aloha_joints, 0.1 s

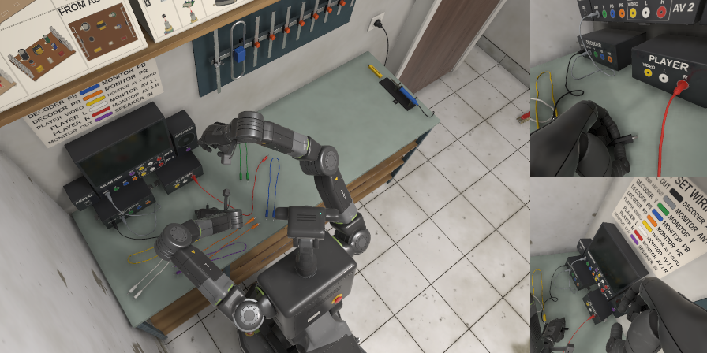R joints 149 -1 -71 45 -83 99 -154, 501 58 527, 0 0 -100, 87 50 0, 8, tips 18 31 106, 18 64 108, 7 43 74, -10 40 66, -22 39 60. L joints 117 16 -129 112 -129 83 0, 553 96 -4, 44 -23 -87, -47 -88 0, 1, tips 18 -34 105, 19 -57 107, 7 -43 73, -10 -40 65, -22 -39 59. Torso joints 136. Base. Camera -46 344 1604, 33 -30 -89, -58 -81 6
[2.043, 0.275, -2.247, 1.953, -2.258, 1.445, -0.003, 0.01, 0.018, -0.034, 0.105, 0.019, -0.057, 0.107, 0.007, -0.043, 0.073, -0.010, -0.040, 0.065, -0.022, -0.039, 0.059, 2.604, -0.011, -1.241, 0.790, -1.440, 1.722, -2.695, 0.08, 0.018, 0.031, 0.106, 0.018, 0.064, 0.108, 0.007, 0.043, 0.074, -0.010, 0.040, 0.066, -0.022, 0.039, 0.060, 0.136, 0.000, 0.000, 0.000]

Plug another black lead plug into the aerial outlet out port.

[2.042, 0.276, -2.248, 1.955, -2.260, 1.444, 0.000, 0.01, 0.019, -0.043, 0.102, 0.020, -0.049, 0.104, 0.007, -0.043, 0.071, -0.010, -0.040, 0.063, -0.021, -0.040, 0.056, 2.605, -0.012, -1.241, 0.788, -1.440, 1.722, -2.696, 0.09, 0.018, 0.031, 0.106, 0.018, 0.064, 0.108, 0.007, 0.043, 0.074, -0.010, 0.040, 0.066, -0.021, 0.039, 0.060, 0.136, 0.000, 0.000, 0.000]
